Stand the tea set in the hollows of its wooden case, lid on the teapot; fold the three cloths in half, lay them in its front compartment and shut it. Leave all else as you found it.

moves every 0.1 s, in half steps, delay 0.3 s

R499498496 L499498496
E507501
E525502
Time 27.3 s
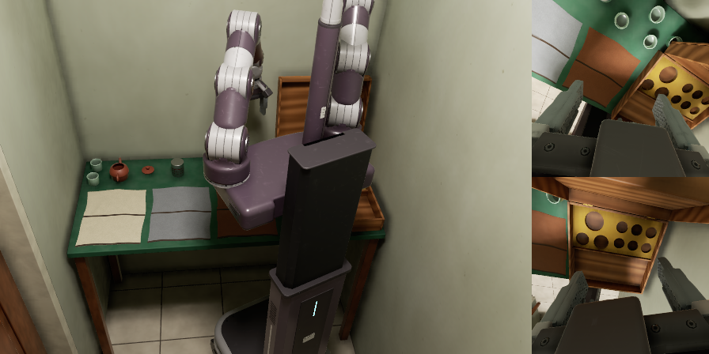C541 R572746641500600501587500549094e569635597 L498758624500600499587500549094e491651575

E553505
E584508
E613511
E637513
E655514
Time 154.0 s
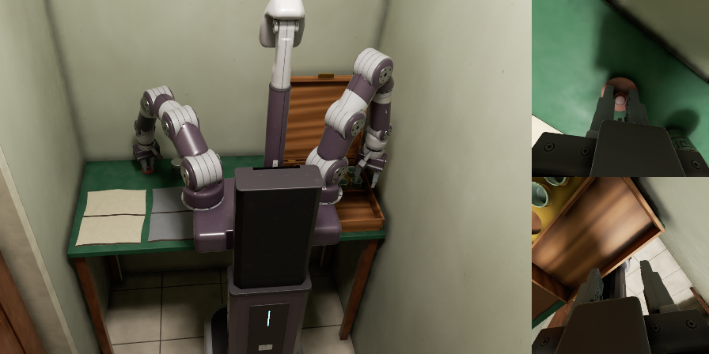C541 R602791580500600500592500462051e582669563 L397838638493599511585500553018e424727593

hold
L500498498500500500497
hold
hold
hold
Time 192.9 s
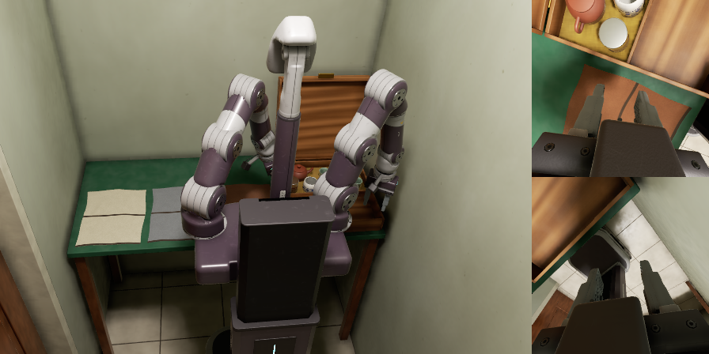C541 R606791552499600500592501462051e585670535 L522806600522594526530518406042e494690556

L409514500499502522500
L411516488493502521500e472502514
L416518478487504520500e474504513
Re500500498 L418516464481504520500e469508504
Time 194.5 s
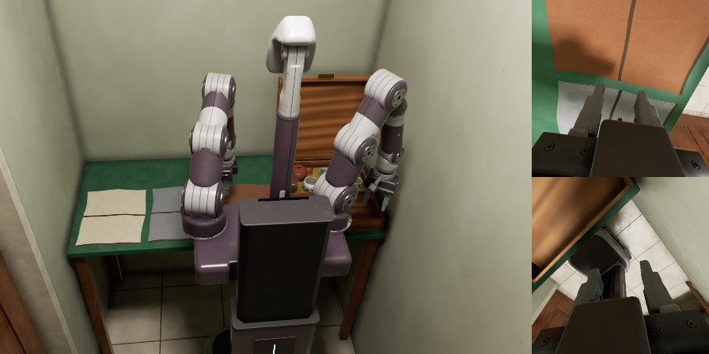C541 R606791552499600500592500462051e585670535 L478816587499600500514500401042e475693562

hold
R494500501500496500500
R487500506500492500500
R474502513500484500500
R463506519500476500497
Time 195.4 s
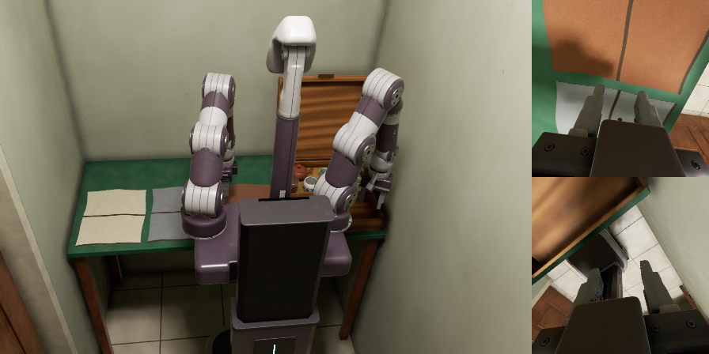C541 R602792554500600500595500470051e583670537 L478816587500600499513499401042e474693562

R445510533500464502500
R447510533500464502500
R447510531502464502500
R448510529502464500497
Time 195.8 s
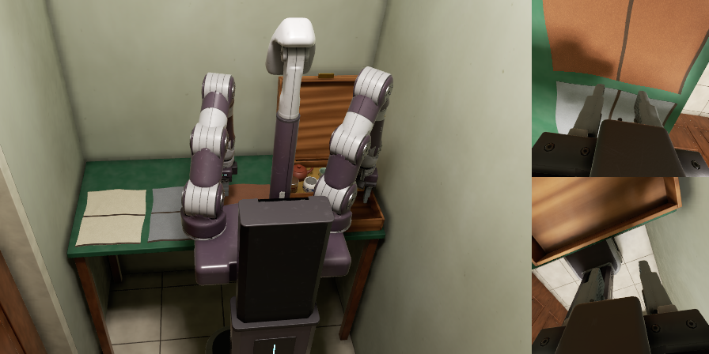C541 R591794562500600500600500497048e578672542 L478816587500600499513499401042e474693562

R448510527502464500497
R448510529502464502500
R448512527502464502500
R448512525502464502500
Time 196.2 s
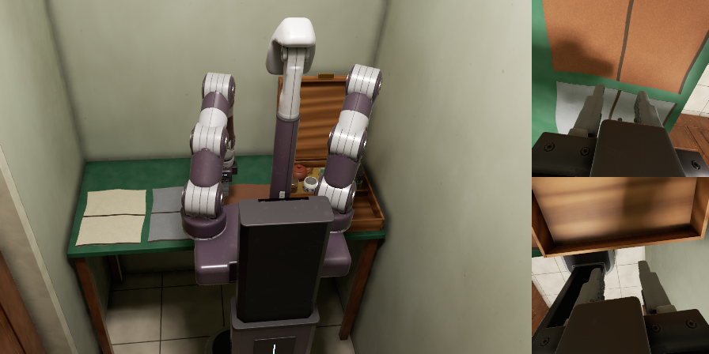C541 R580797569500600499597500523045e573673548 L478816587500600499513499401042e474693562

R448512525502464500500
R446512523500464500500
R444512523500464502500
R445514521502464502500
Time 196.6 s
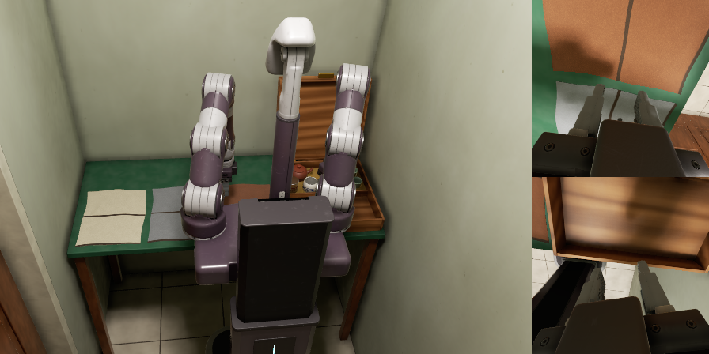C541 R569799575500600500588500547045e566676554 L478816587500600499513499401042e474693562

R447514521502464502500
R445514519502464502500
R445516517502464502500
R445516517502464500500
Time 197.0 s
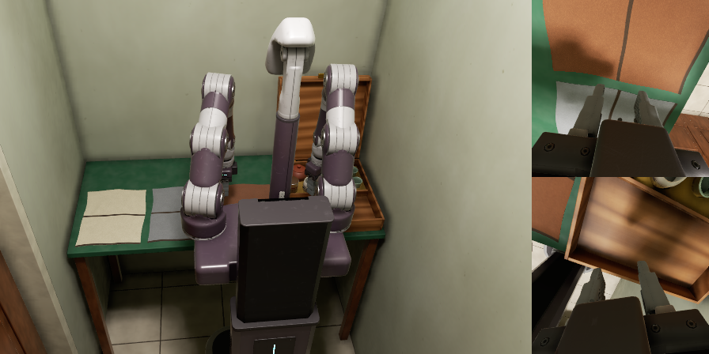C541 R558802580500600500573500569045e559679559 L478816587500600499513499401042e474693562

R443516516500464500500
R443516514500464502500
R446516513502464502500
R448516513502464502497
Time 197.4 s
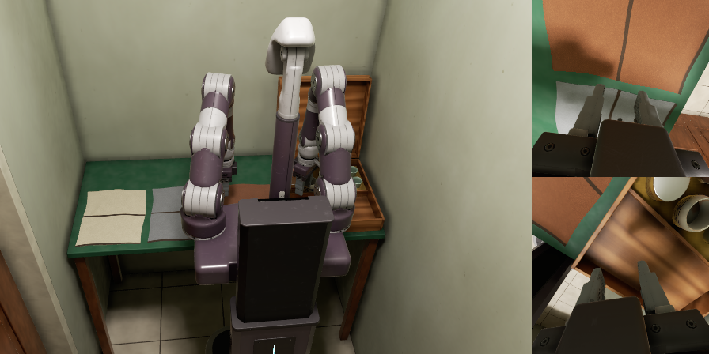C541 R548805584500600501555500583045e551682563 L478816587500600499513499401042e474693562

R447514515502464502500
R447516515500464502500
R446516513500464500500
R448516511502466500500
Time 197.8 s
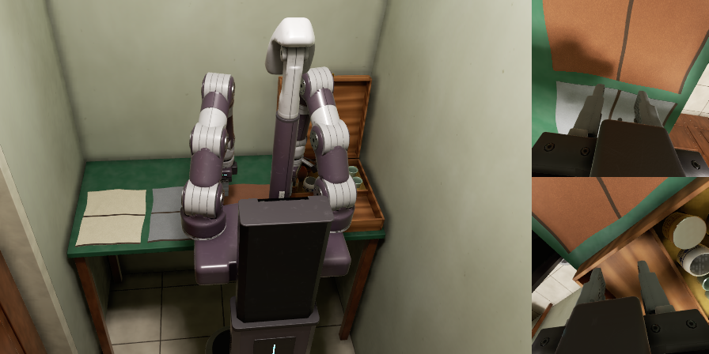C541 R536809587500600501532499595045e543686566 L478816587500600499513499401042e474693562

R454512510502468502500
R460510509500472502500
R471508508500480502500
R483506504502488500500
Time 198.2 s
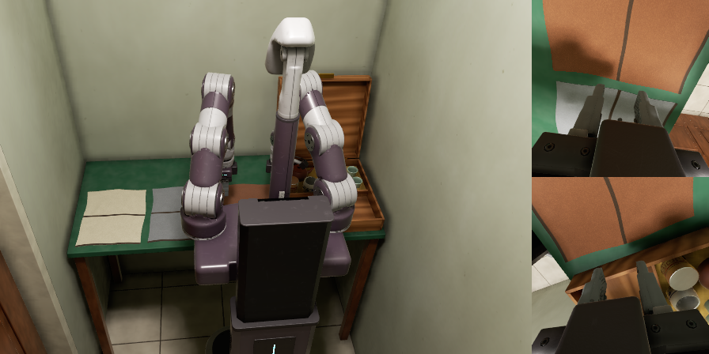C541 R525813590500600501506499600042e535691567 L478816587500600499513499401042e474693562

R494502501
R498498498
R500498498
hold
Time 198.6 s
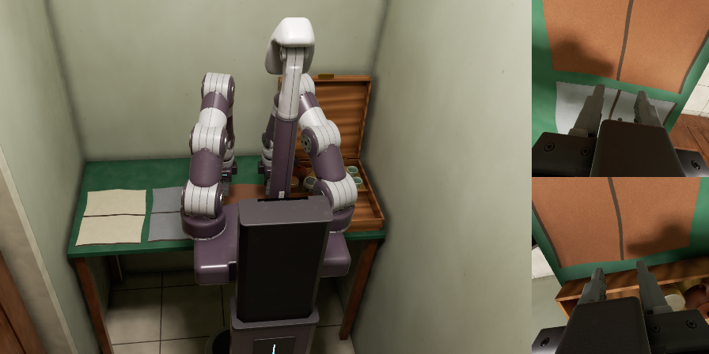C541 R517815592499600501487499599042e531694568 L477816587500600499513499401042e474693562

L500500498
R500504498 L500504498
R502512498 L500512498
R502524498 L500524498
R504536499 L500536498
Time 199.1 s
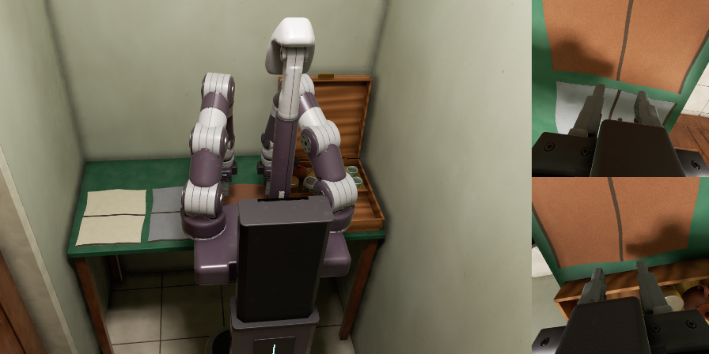C541 R517815592499600501487499599042e531694568 L477816587500600499513499401042e474693562

R504546499 L498546498
R506550499500500502500 L498552498
R506554497 L501554496
R506554497 L501552496
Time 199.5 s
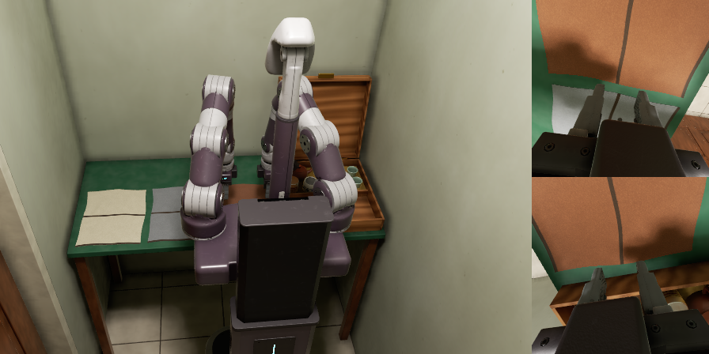C541 R517820592499600501487499599042e530698571 L477821587500600499513499401042e475697565

R505548497 L501548496
R505540497500500500497 L500540498
R503528496 L500528500
R502516500 L500516498
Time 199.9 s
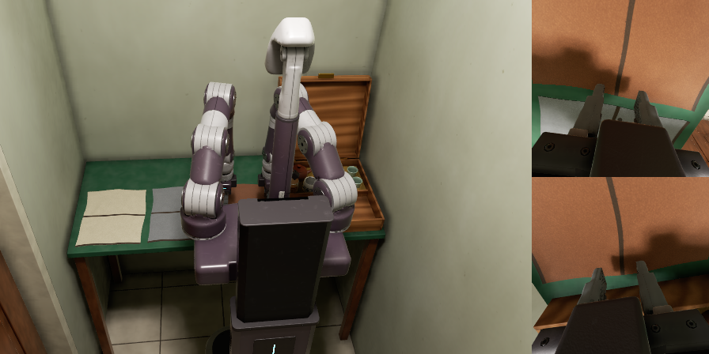C541 R519832592499600501487499599042e528707576 L477833587500600499513499401042e475707571

R502508498 L500508498
hold
R500498498 L500498498
hold
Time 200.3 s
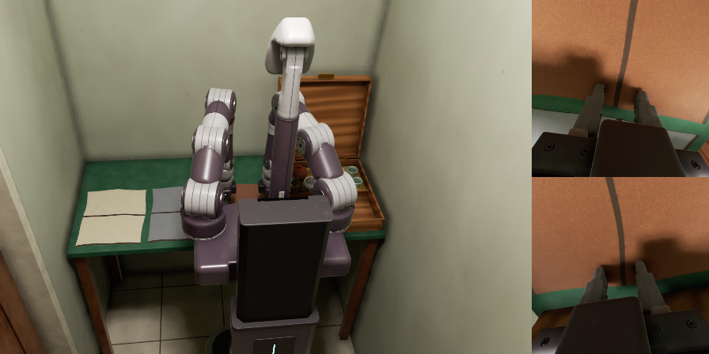C541 R519839592499600500487499599039e527714578 L477840587500600499513499401042e475713574

hold
hold
R498498498
L502498500
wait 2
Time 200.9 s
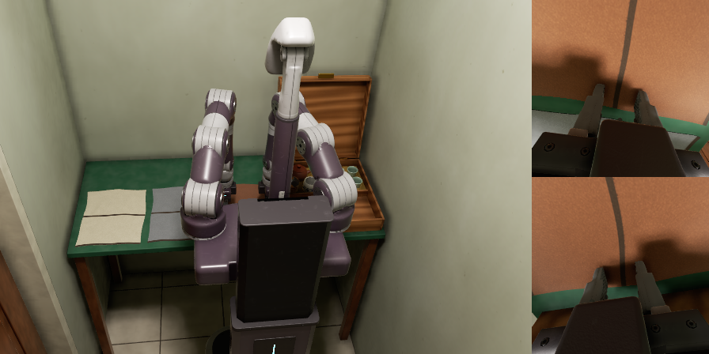C541 R519839592499600501487499599039e527714579 L477840587500600499513499401042e475713574

hold
R500500498 L500500498
R500502498 L500502498
R500504498 L500502498
R500504500 L500504498
L500504498
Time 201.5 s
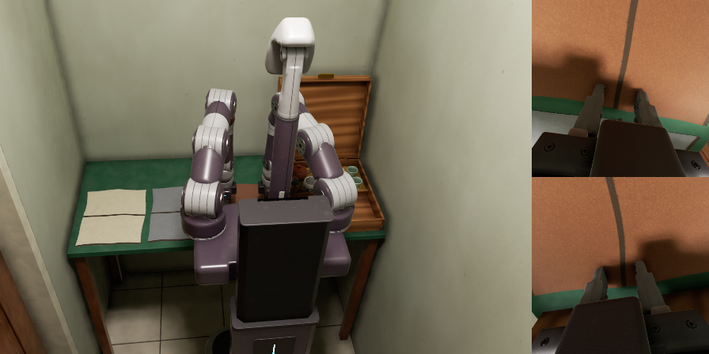C541 R519839592499600501487499599039e527714579 L477840587500600499513499401042e475713574

R500502498 L500504498
R500504498 L500504498500500500497
R500506498 L500504498500500500496
R500506498500500500496 L500504500500500500496
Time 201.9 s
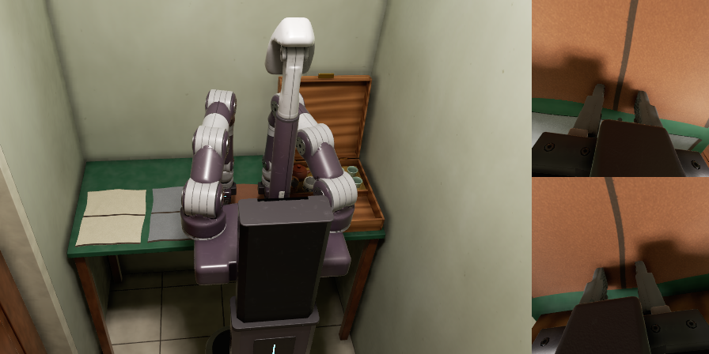C541 R519840592499600500487499599039e527715579 L477841587500600499513499401042e475714574

R500504498
L500502500500500500497
hold
R500502500500500500494 L500504498500500500497
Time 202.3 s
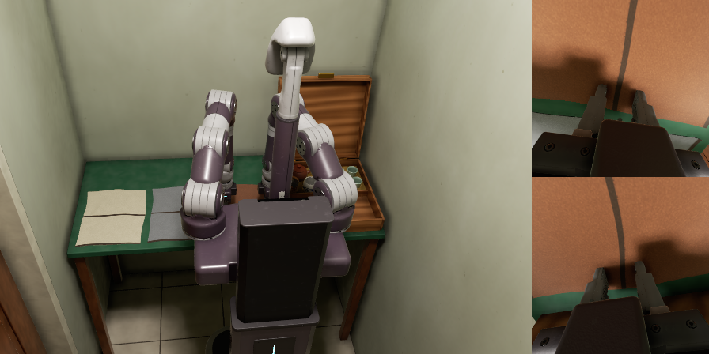C541 R519840592499600501487499599036e527715579 L477841587500600499513499401036e475715575

hold
L500502498500500500497
hold
R500504498502500500495 L500504498500500500497
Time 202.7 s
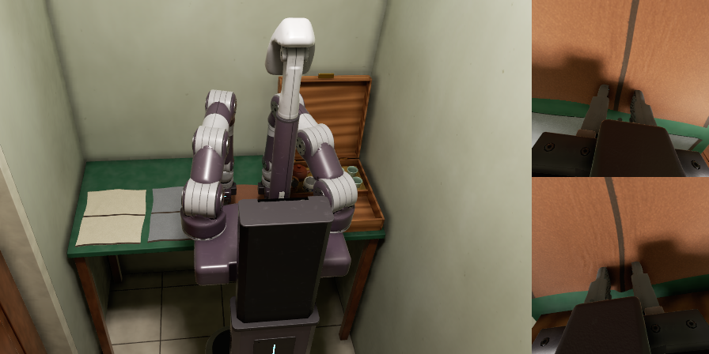C541 R519840592499600501487499599030e527715579 L477841587500600499513499401031e475715575

hold
R500502498500500500497 L500504498500500500497
R500502498500500500490
R500504500500500502497 L500502498500500500497
